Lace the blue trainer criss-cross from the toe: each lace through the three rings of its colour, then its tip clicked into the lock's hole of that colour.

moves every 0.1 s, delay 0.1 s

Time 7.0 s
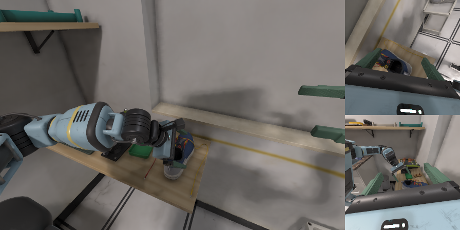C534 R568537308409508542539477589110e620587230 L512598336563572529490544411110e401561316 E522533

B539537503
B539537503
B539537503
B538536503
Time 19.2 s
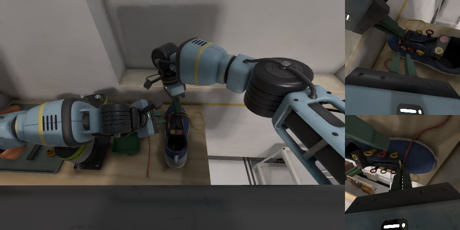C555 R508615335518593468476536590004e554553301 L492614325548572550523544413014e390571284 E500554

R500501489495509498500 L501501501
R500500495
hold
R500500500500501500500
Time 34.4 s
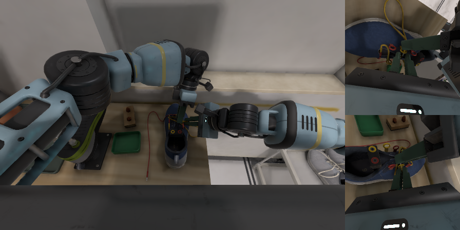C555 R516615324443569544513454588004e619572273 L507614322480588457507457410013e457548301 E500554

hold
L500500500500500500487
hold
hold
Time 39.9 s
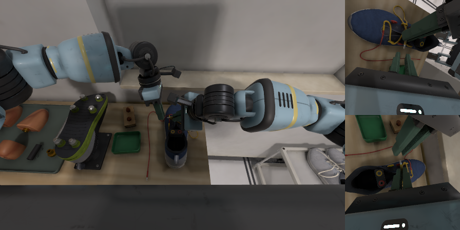C555 R505609323458584534503464593004e602566289 L490607322526592470497470405014e408546299 E500554

R503501496487499494500 L492498500506496483500
R503501496486499494500 L492498499506496483500
R503501496486498495500 L493498499506497483500
R503500496487498495500 L495499498507497485500
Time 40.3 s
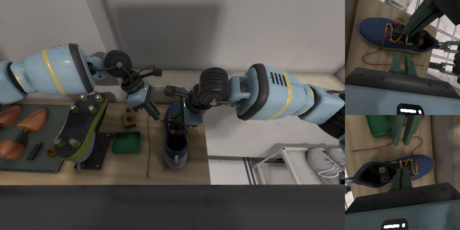C555 R506609321465592515499484599004e599563291 L487606321551584481496480402014e392552291 E500554

R503500496487499494500 L498500497508496487500
R503500496487499494500 L501502495511495490500
R503500496487499495500 L504506493514494494500
R503500496488499495500 L508507491516494497500
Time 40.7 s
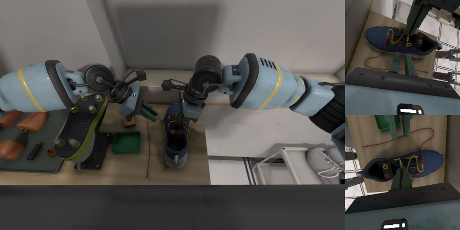C555 R508609319472596495497504600004e594561294 L487607320566575496500495400014e383555284 E500554

R503501496489499495500 L510508490517494498500e493499494
R502503497492499497500 L510507490515495498500e495502496
R500504499496499498500 L508505492512496498500e498506497
R500504500 L505503496508497498500
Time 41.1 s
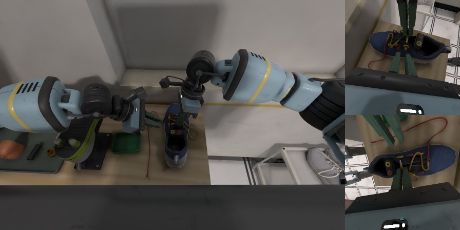C555 R508609318477595481496519598004e590561295 L491610315568571519509517402014e381556282 E500554

R500501500500500500500
R500501500
hold
L500500500
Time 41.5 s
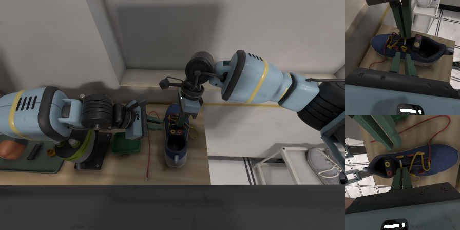C555 R508610318477595481496519598004e590561295 L491610315568569523511522403014e381558281 E500554

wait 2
R499500500500501500500 L501501500
R498501499
R497501499500501500500 L502502501
R498501500500501500500 L503503501
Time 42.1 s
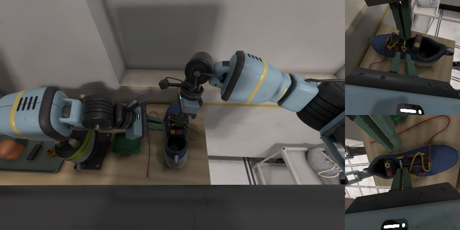C555 R508610318477595481497519598004e589562296 L492611315568569523511522403014e381558282 E500554

R498501500 L503504501500500501500
R497501500 L503503501500499501500
R495501499 L503503501
R493501499 L503503501
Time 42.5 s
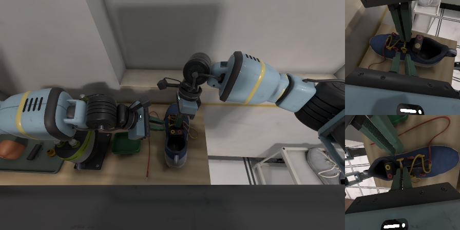C555 R506611318477595481498519598004e588562296 L493612315568570524511522403014e383559283 E500554

R492501499 L503504500
R493501499 L503503500
R495501500 L502503500
R496501500 L502502501
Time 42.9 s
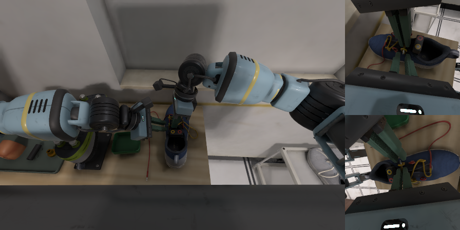C555 R503611317477595481498519598004e586562297 L494614315568570524511522403014e384561283 E500554

hold
hold
L500500500500500500486
hold
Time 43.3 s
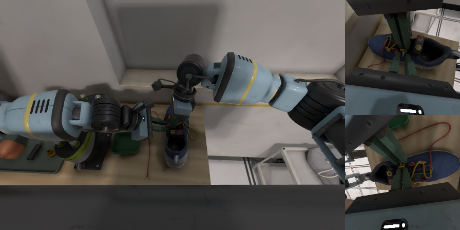C555 R503611317477595481498519598004e585562297 L495614315568570524511522403007e384561283 E500554

hold
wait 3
R500500500500500500510
hold
hold
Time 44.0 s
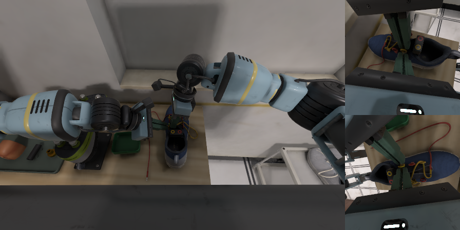C555 R503611317477595481498519598013e585562297 L495614315568570524511522403003e384561283 E500554

hold
R500497500e501495501 L498500500
R501494501 L495500499
R503489502500501501500 L492501499500499500500
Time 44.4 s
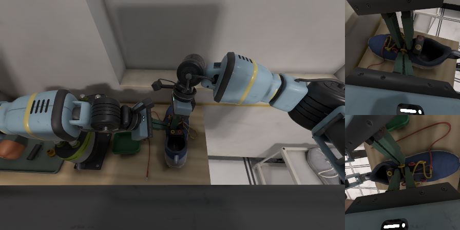C555 R503611317477595481498519598014e585561297 L494614315568570524511522403003e383561283 E500554

R504485501500501503500 L489502499
R505484497501501506500 L487500497500498500500
R504484493502502510500 L485498494500496500500
R504485491503503513500 L485496492500494500500
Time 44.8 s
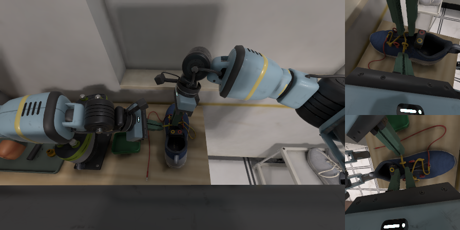C555 R504604317470594483498518598014e592560295 L489614314567570526514522404003e379561278 E500554

R504485490503502515500 L486494491500493500500
R504485489503502515500 L485487490499495500500e486491487
R504485489502503514500 L481475488498498501500e483478486
R504485489502503514500 L478465488497501502500
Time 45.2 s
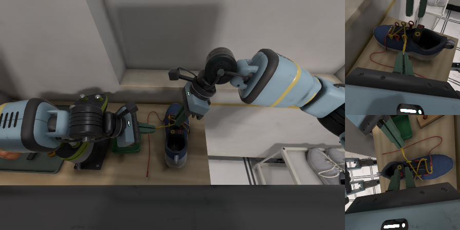C555 R506598312450586489499512599014e604563288 L482609310565570531522521405003e372557272 E500554

R504485489503502515500 L478462488497502502500
R504485489503502515500 L479460488497502501500
R504484490503503515500 L479461487497501501500
R504484490502503514500 L479461487497501502500
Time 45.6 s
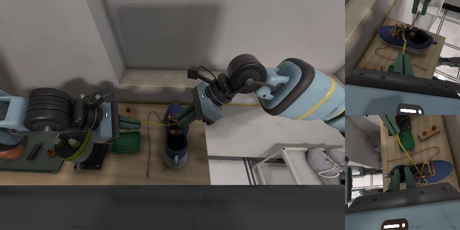C555 R507591307432573495500507600014e615567279 L472592305563573527520518404003e364546263 E500554

R504484489502502514500 L479461488497502502500
R505484489503502515500 L481465490497502501500
R505484489503503515500 L485473492498501501500
R503488492502502511500e514501483 L495486495498502499500
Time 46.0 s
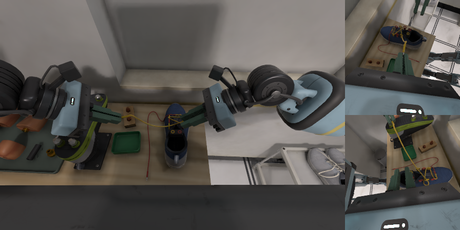C555 R509584303418557501503502600014e624570269 L464577300562575523518515403003e360541254 E500554

R498496496 L507500499498503496500
R493503500500500502500 L518513502498504493500
R489507500 L527521502497505489500e507509516
R488507500 L532523500497507487500
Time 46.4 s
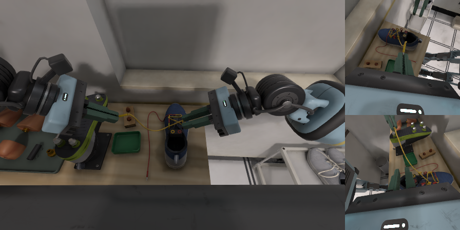C555 R508583301414551503504501600014e624571269 L468578300568571517513510401003e362543258 E500554

R488506500 L533523500497507486500
R488507500 L533524500497507486500
R489507500 L532524501497507486500
R490506500 L528520501497506488500
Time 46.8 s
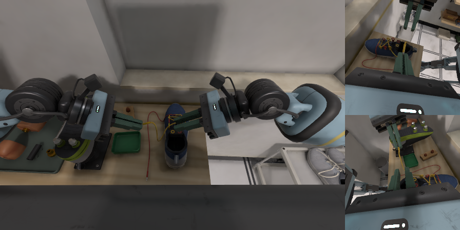C555 R503586301414551503504501600014e620573272 L482589299583556505504503400003e368553267 E500554

R492505501 L522516500497504491500
R495503500 L514510499499503494500
hold
L501500500
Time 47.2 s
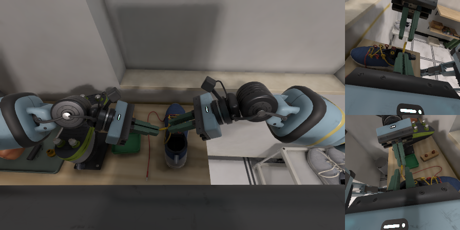C555 R500588301414551503504501600014e618575273 L491595299589545498498500400003e371560270 E500554

hold
hold
hold
R497501500500500499500
R495503500500500498500
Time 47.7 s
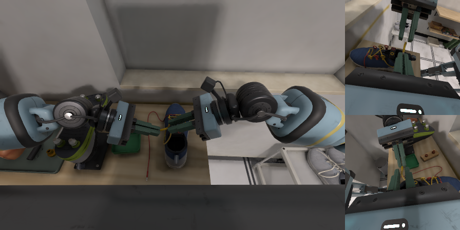C555 R499588301414551503504501600014e617575273 L491594299589545498498500400003e371560270 E500554

R492505499501500498500
R490506499501499498500
R491506499501499498500
R494504500500500498500
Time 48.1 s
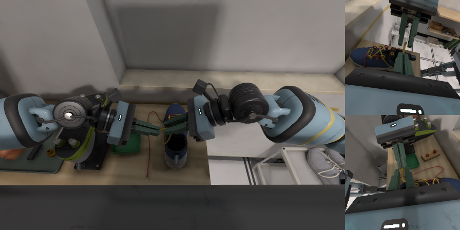C555 R496590301416554503503500600014e614576276 L491594299589545498498500400003e372560270 E500554

R497502500
hold
hold
R500500500500500500486
hold
